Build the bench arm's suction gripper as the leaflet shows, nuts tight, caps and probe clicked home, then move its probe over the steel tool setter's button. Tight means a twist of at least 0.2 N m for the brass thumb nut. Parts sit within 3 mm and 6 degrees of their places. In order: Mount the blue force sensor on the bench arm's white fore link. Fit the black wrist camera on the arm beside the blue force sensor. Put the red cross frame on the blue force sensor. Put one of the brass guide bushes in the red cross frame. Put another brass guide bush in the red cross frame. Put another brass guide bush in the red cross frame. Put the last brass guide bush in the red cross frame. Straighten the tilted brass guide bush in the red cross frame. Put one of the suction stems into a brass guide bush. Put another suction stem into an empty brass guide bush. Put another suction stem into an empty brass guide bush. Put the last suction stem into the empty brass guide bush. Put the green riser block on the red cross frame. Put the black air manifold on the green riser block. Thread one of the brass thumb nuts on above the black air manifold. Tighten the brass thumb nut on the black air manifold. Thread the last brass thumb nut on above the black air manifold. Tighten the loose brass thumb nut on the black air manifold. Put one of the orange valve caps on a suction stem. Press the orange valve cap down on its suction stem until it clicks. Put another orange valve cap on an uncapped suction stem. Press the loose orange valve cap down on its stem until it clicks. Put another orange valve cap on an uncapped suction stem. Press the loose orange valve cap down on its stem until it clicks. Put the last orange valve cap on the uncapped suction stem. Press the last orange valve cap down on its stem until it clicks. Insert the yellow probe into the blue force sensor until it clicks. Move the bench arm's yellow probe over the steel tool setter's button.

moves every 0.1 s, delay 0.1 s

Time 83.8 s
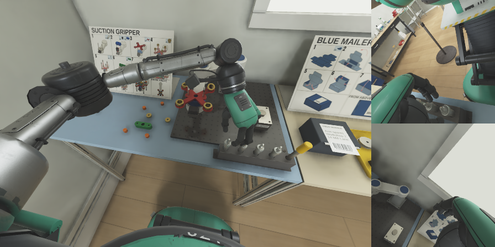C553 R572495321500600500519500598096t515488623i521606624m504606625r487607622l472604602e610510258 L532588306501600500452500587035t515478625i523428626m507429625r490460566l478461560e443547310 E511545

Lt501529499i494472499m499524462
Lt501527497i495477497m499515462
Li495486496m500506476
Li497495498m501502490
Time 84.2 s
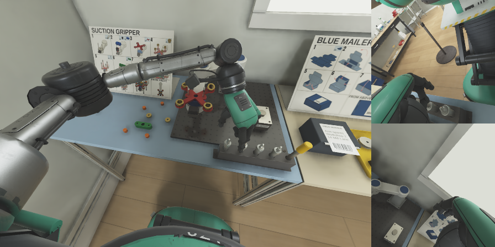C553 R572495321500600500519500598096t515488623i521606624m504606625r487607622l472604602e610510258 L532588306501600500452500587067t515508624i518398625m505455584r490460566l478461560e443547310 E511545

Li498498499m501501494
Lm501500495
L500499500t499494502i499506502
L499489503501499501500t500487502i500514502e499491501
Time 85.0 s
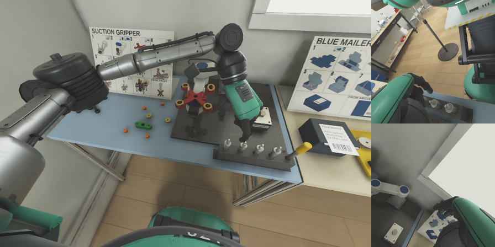C553 R572496321500600500520500598096t515488623i521606624m504606625r487607622l472604602e610510259 L530579311500600506442495581046t515495623i515413621m506457574r490460566l478461560e439539311 E511545

L491477538514476499500t501490485i500504493
L491482539515475497500t500496491i501503494
L492483539515475496500t500497495i500500499
L491485539515476495500t499498501i500503499m500500499r500500499l500499499
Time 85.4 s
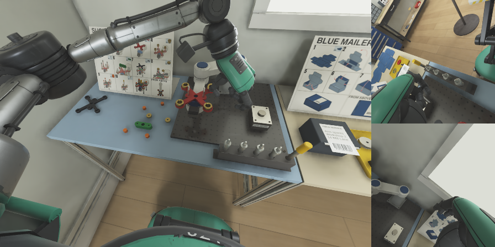C553 R572496321500600500519500598096t515488623i521606624m504606625r487607622l472604602e610510258 L527569328497597525417483553032t516486609i516421610m506457574r490460566l478461560e431532310 E511545

L491487538515477494500t500500499i500501498m499500500r500499500l501500500
L491495537515477493500t500499499i500501499e482493495
L492505536515478492500t500497498i500503499m500500499r500500499l500500499e484498495
L494518529512483493500t500499498i500500499m501500500r499500500l500499500e487506496
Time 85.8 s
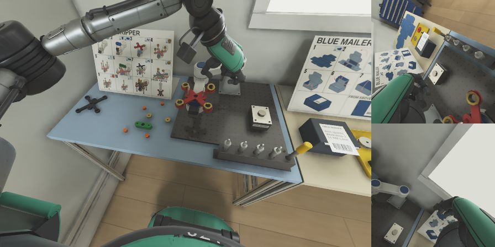C553 R572496321500600500519500598096t515488623i521606624m504606625r487607622l472604602e610510258 L523565345493590543403484518030t516485608i516422608m506457574r490459566l479461560e424530308 E511545

L496528518508490495500l500499500
L498530509505495497500i500498500m500500501r500500501l500500501
L499526503
L500516500
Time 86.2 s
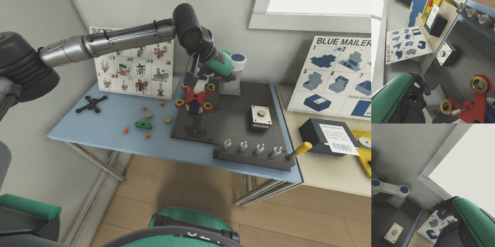C553 R572496321500600500519500598096t515488623i521606624m504606625r487607622l472604602e610510258 L521574352492586551401489503029t516484607i516423607m507457574r490460566l479460560e421534307 E511545

hold
hold
hold
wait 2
L498504502499500498500t501496500i501505500
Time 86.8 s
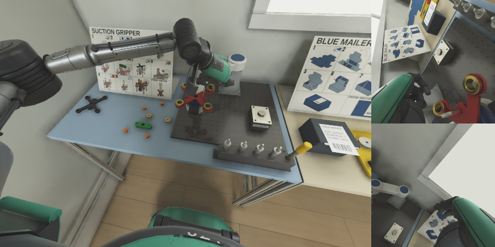C553 R572496321500600500519500598096t515488623i521606624m504606625r487607622l472604602e610510258 L521578352492585552401489503029t516484607i516422608m506457574r490460566l478461560e421536307 E511545

L497507505498500497500t501495500
L497509506i500505500
L499509506500501499500t500496500i500505500
L499508505i500505500
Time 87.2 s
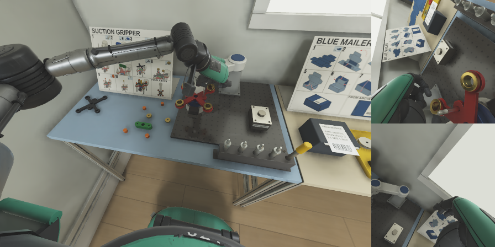C553 R572496321500600500519500598096t515488623i521606624m504606625r487607622l472604602e610510258 L521581354494586550400492503022t516479607i517427608m506457574r490460566l478461560e420538307 E511545

L500505503i501505500
Lt501499500i501505500
Lt501497500i501505500
Lt501496500i499500500
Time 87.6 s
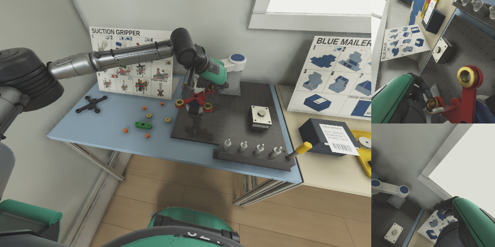C553 R572496321500600500519500598096t515488623i521606624m504606625r487607622l472604602e610510258 L521583356495586550400492504017t517477607i518433608m506457574r490460566l478461560e420539307 E511545

Lt500496500i499499500
Lt500500499i500502499
Lt500499499i501506498m500500499r500500499l501500499
Lt500497498i501508497m500500497r500500497l501500497
